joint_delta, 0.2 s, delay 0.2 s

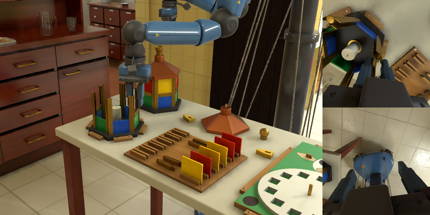R joints -17 7 107 0 -114 17, 449 -105 205, 0 0 -100, 0 -100 0, 94. L joints 42 8 86 0 -94 -126, 381 492 97, 0 0 -100, -99 -11 0, 24. Torso joints 830. Base. Camera -33 1514 526, 28 -88 -38, -95 -31 1

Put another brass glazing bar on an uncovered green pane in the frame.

R499500500500500501500 L527511616500374501494 B500500500
